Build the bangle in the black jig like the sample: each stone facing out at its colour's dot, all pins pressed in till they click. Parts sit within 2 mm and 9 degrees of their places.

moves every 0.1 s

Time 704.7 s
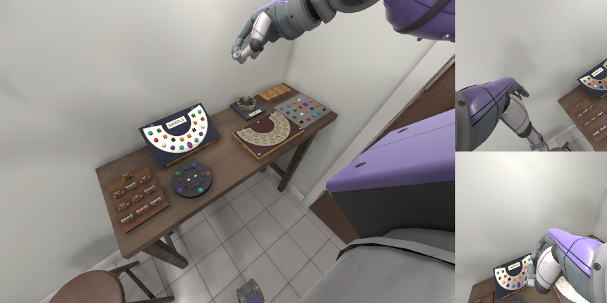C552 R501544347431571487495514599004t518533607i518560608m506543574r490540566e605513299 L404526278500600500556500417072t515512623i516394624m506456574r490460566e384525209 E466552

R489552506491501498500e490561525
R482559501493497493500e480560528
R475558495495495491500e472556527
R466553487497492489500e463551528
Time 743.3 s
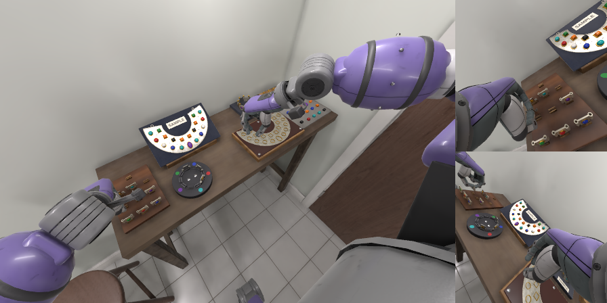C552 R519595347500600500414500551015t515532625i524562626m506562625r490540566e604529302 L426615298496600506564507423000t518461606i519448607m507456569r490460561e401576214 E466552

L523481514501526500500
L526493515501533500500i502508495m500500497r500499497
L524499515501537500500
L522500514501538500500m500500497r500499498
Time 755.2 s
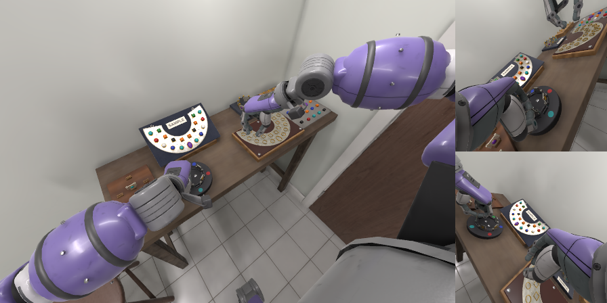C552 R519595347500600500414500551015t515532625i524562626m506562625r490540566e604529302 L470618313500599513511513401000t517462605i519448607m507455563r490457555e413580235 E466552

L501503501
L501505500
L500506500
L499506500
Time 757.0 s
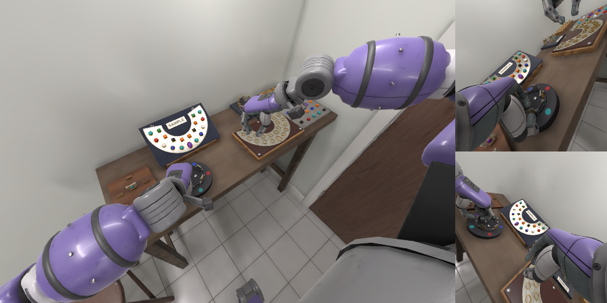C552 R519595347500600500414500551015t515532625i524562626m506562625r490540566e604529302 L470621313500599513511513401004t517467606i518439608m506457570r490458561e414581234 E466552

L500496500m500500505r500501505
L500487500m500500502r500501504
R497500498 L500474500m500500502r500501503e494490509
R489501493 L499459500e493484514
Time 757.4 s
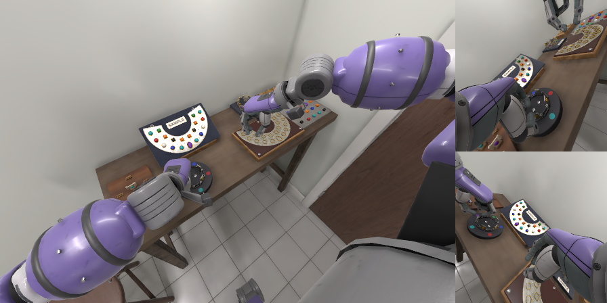C552 R518595346500600500414500551015t515532625i524562626m506562625r490540566e604529302 L470614313500599513511513401004t517467606i518439608m506457573r490460566e413579235 E466552

R477503485500501500500 L494451497499500500500t500500501e489480512
R463505476500503499500 L482450488e481477501
R453506469499505499500 L467460479498500500500
R447506465499506499500 L455478471498499500500
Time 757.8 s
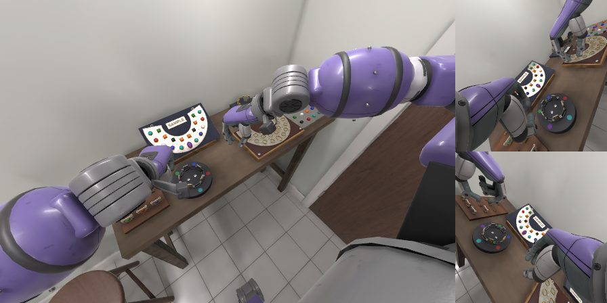C552 R502597336501600500416501555015t515532625i524562626m506562625r490540566e597534310 L461596307500599511511511401004t517467607i518439608m506457574r490460566e406571236 E466552

R446506464499508499500 L449492467497499500500
R445507464499510498500 L447500464497499500500e467480441
R446506465499511498500 L447500465497500500500
R445506465498512499500e425529526 L446500465497499500500
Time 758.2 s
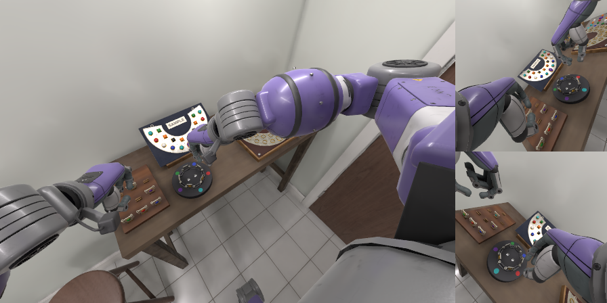C552 R480600321503600498425504566015t515532625i524562626m506562625r490540566e575546324 L439595293500600508512508401004t517467607i518439608m506457574r490460566e393563213 E466552

R446507465498512499500e421526518 L446500465496499500500
R446507465499511498500e419524509 L447500465
R446507464499510498500e419523500 L447500465497499500500
R445507463498509499500e421520491 L446500464497499500500
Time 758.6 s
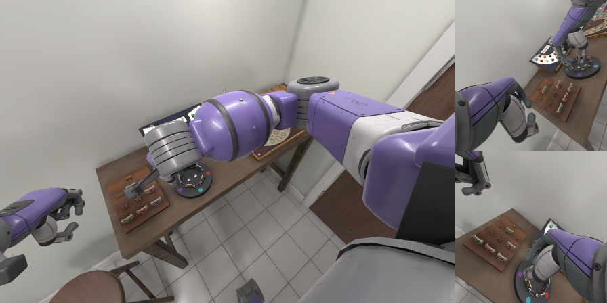C552 R458603307505600495436507576015t515532625i524562626m506562625r490540566e542556328 L417595278499600503513503401004t517467607i518439608m506457574r490460566e388549187 E466552

R448509465498507499500e430517485 L446500465497499499500
R454512470499504500500e443514481 L446499465498500500500
R466515477500502500500e460512483 L449500466498500500500
R481515487e479509488 L454500469
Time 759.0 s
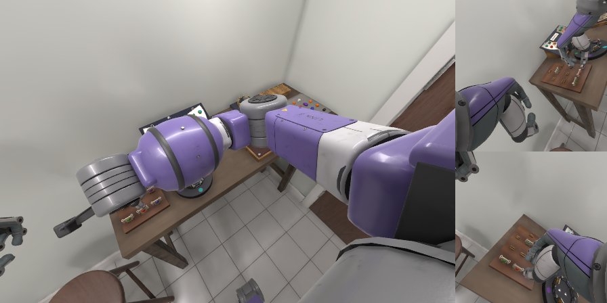C552 R441608295506600493441509580015t515532625i524562626m506562625r490540566e518562321 L396595264500600500514500401004t517467607i518439608m506457574r490460566e391534168 E466552

R493513495e494506494 L463500475
L477500485
L487500492
L495500497
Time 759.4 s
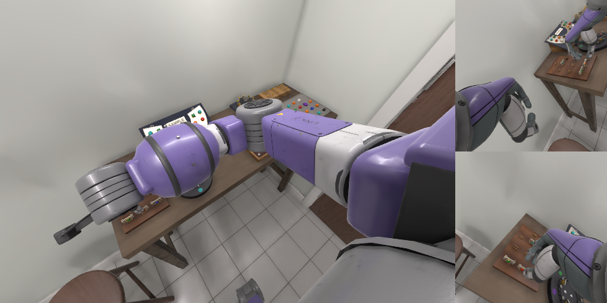C552 R440611295505600493441509580015t515532625i524562626m506562625r490540566e516564320 L387595258500600500514500401004t517467607i518439608m506457574r490460566e394529162 E466552

hold
L500500500
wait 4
Li500500501
Lt501506507i499493509m500499508
Lt500519516i498478517m499494528
Lt500534517i501465515m498468546
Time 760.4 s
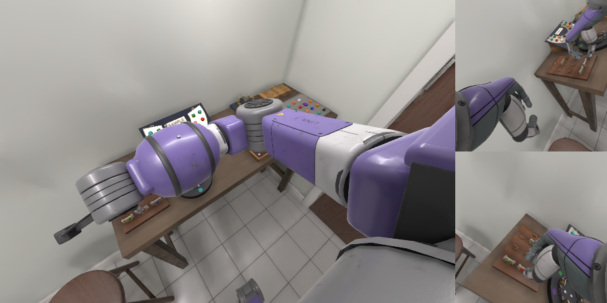C552 R440611295505600493441509580015t515532625i524562626m506562625r490540566e516564320 L387595258500600500514500401015t518473614i517430618m505457584r490460566e394528162 E466552

Lt500537509i506465506m499446541
Lt499526501i503480499m501449523
Lt498514498i505491498m501464505
hold
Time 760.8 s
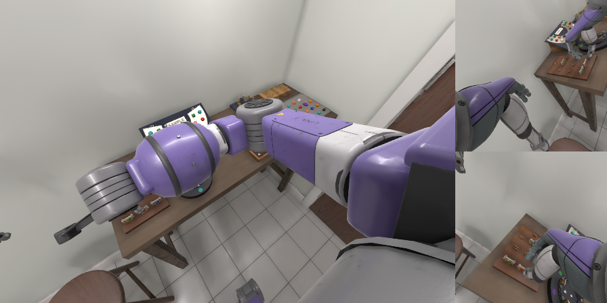C552 R440611295505600493441509580015t515532625i524562626m506562625r490540566e516564320 L387595258500600500514500401096t517510624i521396624m506401625r490460566e394528162 E466552

hold
Lt499500500
Lm500499500
R500503500 Lt500496501i500509501m500505500
R499509499 Lt500490501i500515501m500511500
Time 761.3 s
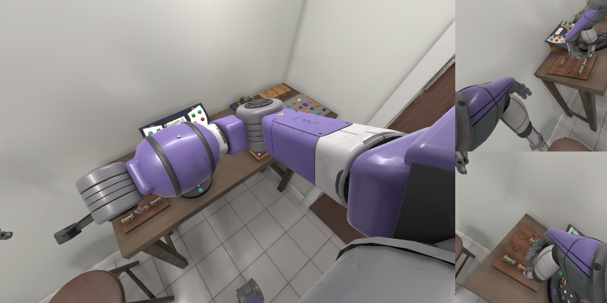C552 R440611295505600493441509580015t515532625i524562626m506562625r490540566e516564320 L387595258500600500514500401096t515511623i524397624m506395625r490460566e394528162 E466552

R499514499 Lt500489501i500516501m500513500
R499516499 Lt500487500i500514500m500513500
R500513500 Lt500488500i500513500m500512500
R500508500 Lt500487500i500513500m500512500
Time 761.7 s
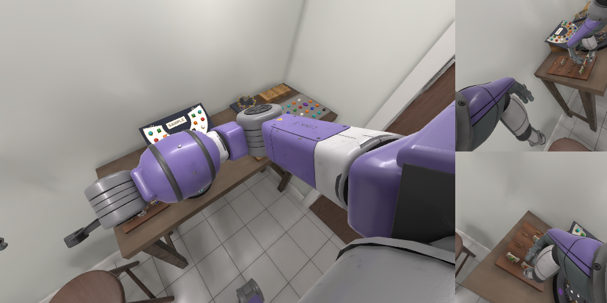C552 R440617295505600493441509580015t515532625i524562626m506562625r490540566e517567319 L387595258500600500514500401067t515496624i524417625m506412625r490460566e394528162 E466552

Lt500487500i500513500m500512500
Lt500488500i500512500m500512500
Lt500490500i500511500m500512500
Lt500490500i500510500m500512500
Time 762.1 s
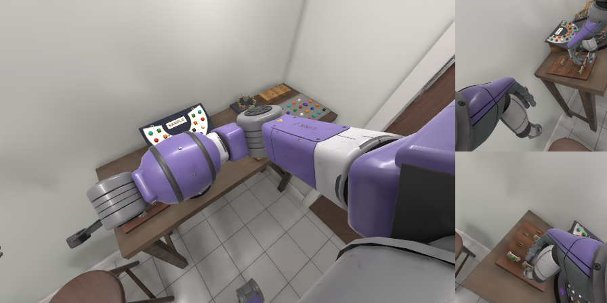C552 R440617295505600493440509580015t515532625i524562626m506562625r490540566e517567318 L387595258500600500514500401037t515482624i524432625m506427625r490460566e394528162 E466552

Lt500490500i500504500m500512500
Lt500490500i500503500m500505500
Lt500496500m500504500
Lt500496500
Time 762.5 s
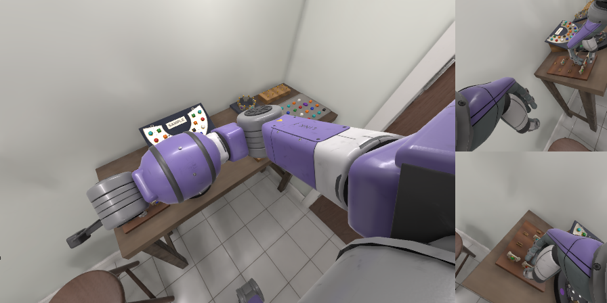C552 R440617295505600493441509580015t515532625i524562626m506562625r490540566e517567318 L387595258500600500514500401019t515471624i524437625m506436625r490460566e394528162 E466552

Rt500506500i500493500m500495500 Lt500497499i499502499m500503499
Lt501487496i499507498m500507497r500500498
Rt500506500i500493499m500495500 Lt500498500i500501500m500501500r499500500
Rt500506500i500493499m500495500 Lt500492498i500503499m500503499r500500499
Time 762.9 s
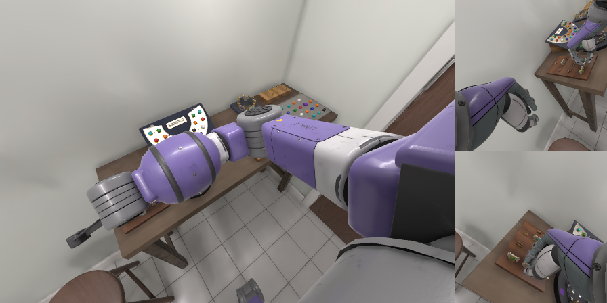C552 R440617295505600493441509580004t515537625i524555626m506557625r490540566e517567318 L387595258500600500514500401006t516463622i523442624m506442623r490460565e394528162 E466552

Rt500504500m500495500 Lt499505502i501496501m500496502r500500501
Rt500500499i499499500m500495500 Li500497501
Rt500507498i499497499m500499499
Rt501514496i498495498m500498498r500500498
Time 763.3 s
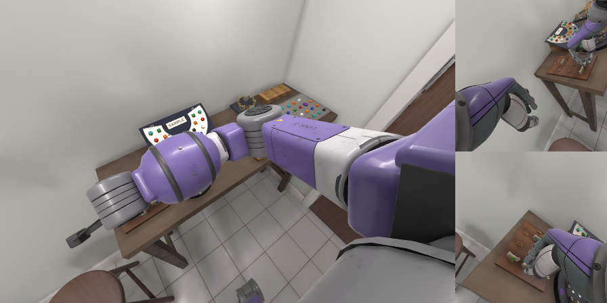C552 R440617295505600493441509580001t515537625i524553626m506553626r490540566e517567318 L387595258500600500514500401014t515467624i524438625m506438625r490460566e394528162 E466552

Rt501519494i498493497m500496497r500500497
Ri498492497m499494497
Rr500500497
Rr500500497
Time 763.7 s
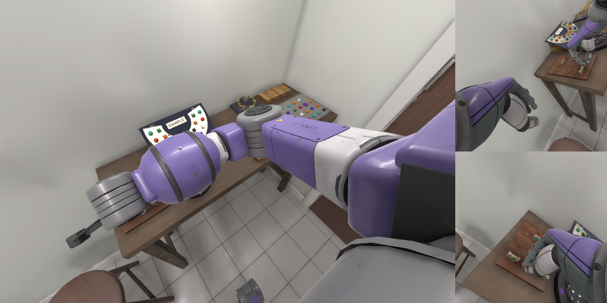C552 R440617295505600493441509580000t515540625i524553626m506555625r490540563e517567318 L387595258500600500514500401014t515468624i523438625m506438625r490460566e394528162 E466552

R500495500
R500485500r500500497
R506475504500496500500
R516469512500490500500e519479518
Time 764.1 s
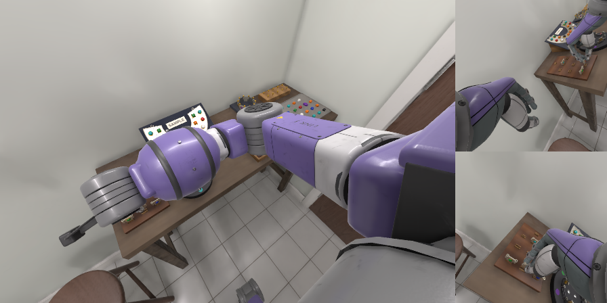C552 R441612295505600493439509579000t515540625i524553626m506555625r490540559e518565320 L387595258500600500514500401014t515468624i523438625m506438625r490460566e394528162 E466552

R526475521500482499500r500501498e538476524
R532487525499474499500e554477522
R534496525499468499500e561479516
R533499525499465499500m500493496r500501499e561478511
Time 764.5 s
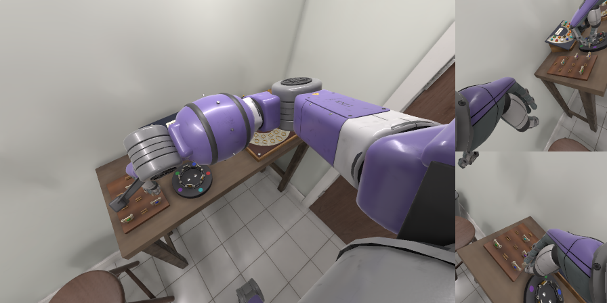C552 R453605304508600495417510554000t515540625i524553626m506555625r490541557e537555328 L387595258500600500514500401014t515468624i523438625m506438625r490460566e394528162 E466552

R531501523499464498500e554478506
R530500523499463498500
R532500525499464498500r500501499
R535500526500465499500
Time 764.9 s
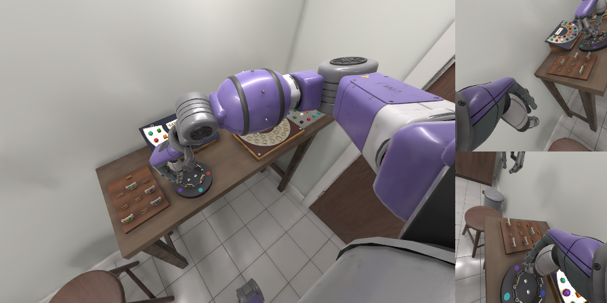C552 R466605314512599500401512507000t515540625i524553626m506554625r490542556e557547330 L387595258500600500514500401014t515468624i523438625m506438625r490460566e394528162 E466552

R534504526500470499500
R532510525500477499500
R526514520500485499500
R515515510
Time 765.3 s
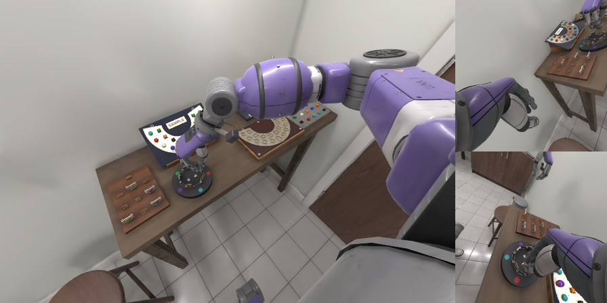C552 R479608324512599504404513474000t515540625i524553626m506554625r490543556e568544327 L387595258500600500514500401014t515468624i523438625m506438625r490460566e394528162 E466552

R505511503
R500506500
hold
hold
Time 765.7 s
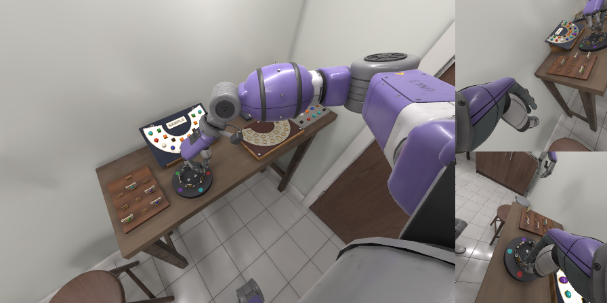C552 R480611325513599504405513473000t515540625i524553626m506554625r490543556e568545327 L387595258500600500514500401014t515468624i523438625m506438625r490460566e394528162 E466552

hold
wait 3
R500500500500501500500
R500501500500503501500
R500503500500503501500
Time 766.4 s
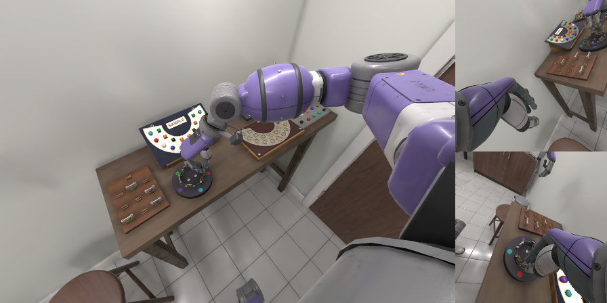C552 R480611325512599504404513475000t515540625i524553626m506554625r490543556e568545327 L387595258500600500514500401014t515468624i523438625m506438625r490460566e394528162 E466552

R500504500
R500504500
R500504500
R499503500
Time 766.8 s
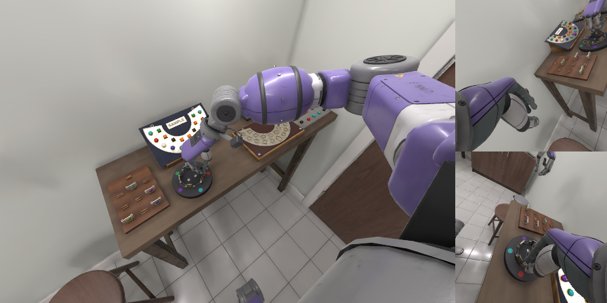C552 R480613325512599504404513476000t515540625i524553626m506554625r490543556e568546327 L387595258500600500514500401014t515468624i523438625m506438625r490460566e394528162 E466552

R498502499
R498501499
R498500499t503516494m499494497
R498501499
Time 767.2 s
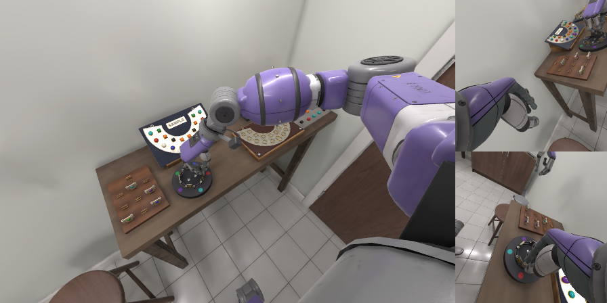C552 R479613324512599504404513476000t515540625i524553626m506555625r490543556e568546327 L387595258500600500514500401014t515468624i523438625m506438625r490460566e394528162 E466552

R499502500
R500504500
R500505500
R500506500
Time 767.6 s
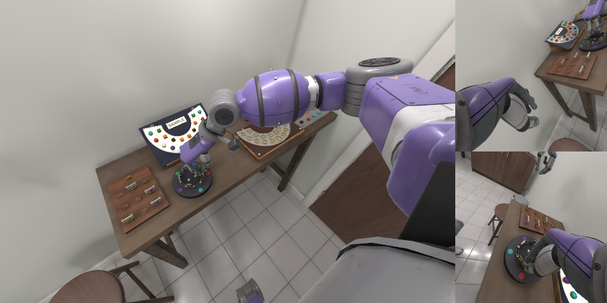C552 R479615324512599504404513476000t515540625i524553626m506555625r490543556e567547327 L387595258500600500514500401014t515468624i523438625m506438625r490460566e394528162 E466552

R500505500e499498501
R500502500
hold
hold
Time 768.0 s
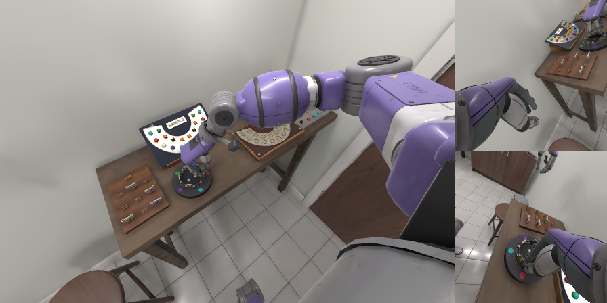C552 R479616324512599504404513476000t515540625i524553626m506555625r490543556e567546327 L387595258500600500514500401014t515468624i523438625m506438625r490460566e394528162 E466552

Rt501509497i499495498m500496499
Rt500502500i500499500m500499500
Rt500499500i500501500m500501500
Rt500499500i500502500m500502500
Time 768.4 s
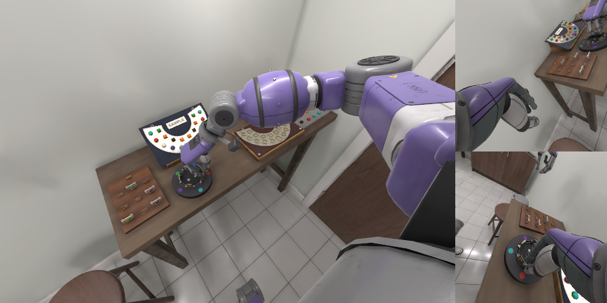C552 R479616324512599504404513476002t515538625i524554626m506556626r490543556e567546327 L387595258500600500514500401014t515468624i523438625m506438625r490460566e394528162 E466552

Rt500499499i500502499m500502499
Rt500498500i500503500m500503500
Rt500492500i500508500m500507500r500499503
Rt500493499i500507500m500506500r500498506
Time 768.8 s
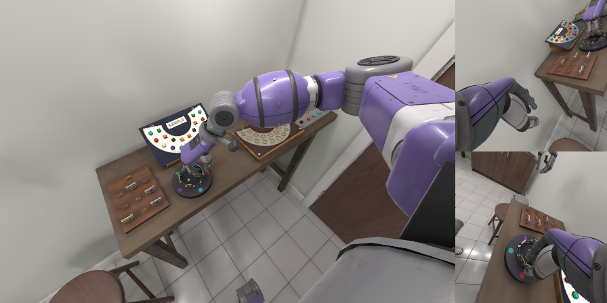C552 R479616324512599504404513476011t515534625i524560626m506561625r490542557e567546327 L387595258500600500514500401014t515468624i523438625m506438625r490460566e394528162 E466552

Rt500496499i500504500m500502500r500497507
Rr500499506
R500496500m500499500r500500504
R500486500r500500503
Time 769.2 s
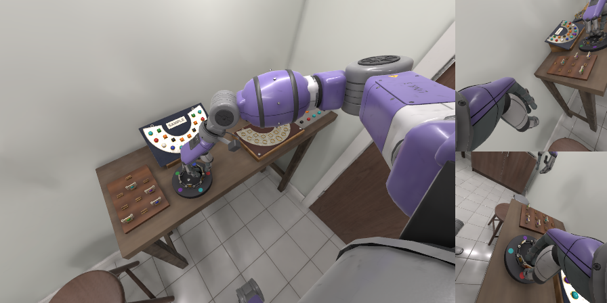C552 R479615324512599504404513476015t515531624i524562626m506562625r490541565e567546327 L387595258500600500514500401014t515468624i523438625m506438625r490460566e394528162 E466552

R495476497500504500500
R484473489499513501500
R475478481499523501500
R471488478500531500500
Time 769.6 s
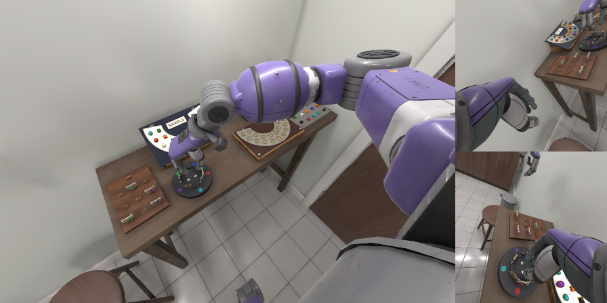C552 R472605319512599501401512497015t515531624i524562626m506562625r490540566e565544328 L387595258500600500514500401014t515468624i523438625m506438625r490460566e394528162 E466552

R470496477500537501500
R471500478500540502500
R472499479500540502500e456520501
R471500478501540502500e446520498
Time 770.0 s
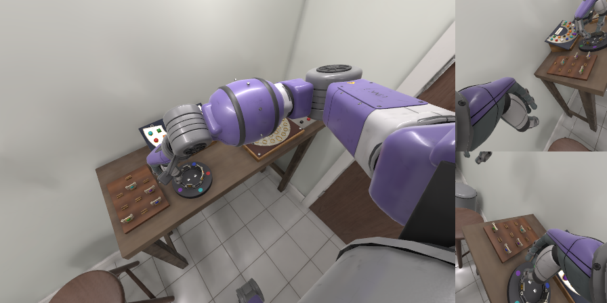C552 R460605310509599495414510550015t515531624i524562626m506562625r490540566e550551329 L387595258500600500514500401014t515468624i523438625m506438625r490460566e394528162 E466552

R470502478501537501500
R471507478501531501500
R475511480500523501500
R485514487500513500500
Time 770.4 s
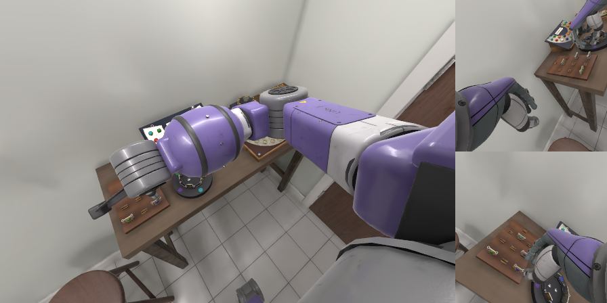C552 R449608301505600493440509579015t515531624i524562626m506562625r490540566e528560325 L387595258500600500514500401014t515468624i523438625m506438625r490460566e394528162 E466552

R494512495
R499507500
hold
hold
hold
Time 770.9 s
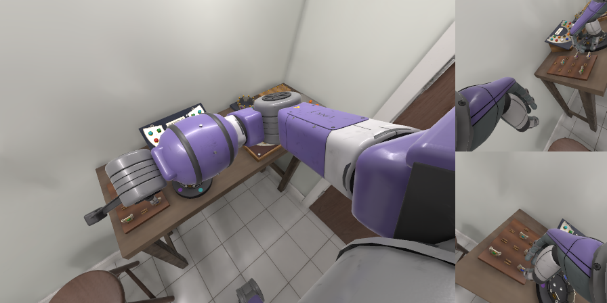C552 R448610301505600493441509580015t515531624i524562626m506562625r490540566e526562324 L387595258500600500514500401014t515468624i523438625m506438625r490460566e394528162 E466552

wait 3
R500506500
R500513499
R500517499e502505498
R500515500501500501500e501504499
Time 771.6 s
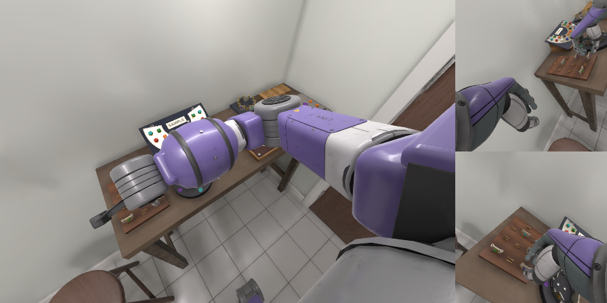C552 R448615301505600493441509580015t515531624i524562626m506562625r490540566e526564323 L387595258500600500514500401014t515468624i523438625m506438625r490460566e394528162 E466552

R500509500
hold
hold
hold
Rt500502500i500496499m500498500
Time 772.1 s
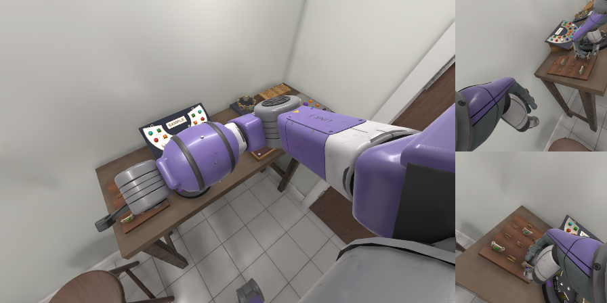C552 R448617301505600494441508580015t515531624i524562626m506562625r490540566e526564323 L387595258500600500514500401014t515468624i523438625m506438625r490460566e394528162 E466552

Rt500504500i500494499m500495500
Ri500494500
Rt500504500i500496500m500495500
Rt500504500i500496500m500495500
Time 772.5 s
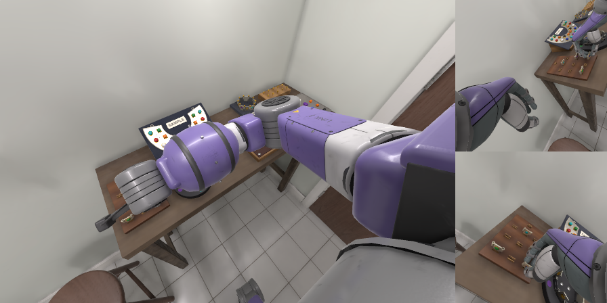C552 R448617301505600494441508580006t515535624i524556625m506557625r490540566e526564323 L387595258500600500514500401014t515468624i523438625m506438625r490460566e394528162 E466552

Ri500495500m500495500
Rt500504500m500495500
Rt501504499i499499499m500499499
Rt501510496i498497497m500497497r500500497
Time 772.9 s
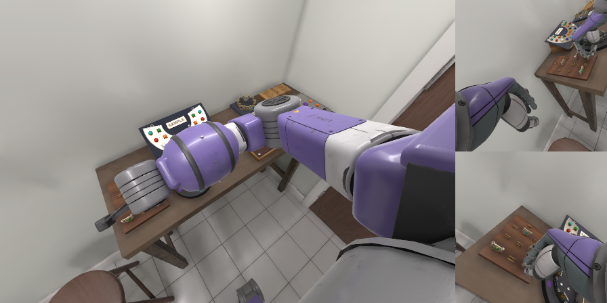C552 R448617301505600494441508580001t515537625i524553626m506553626r490540566e526564323 L387595258500600500514500401014t515468624i523438625m506438625r490460566e394528162 E466552

Rt502514494i498495497m500495496
Rt501513495r500500497
Ri499494498m499494497r500500497
R500498500r500500497
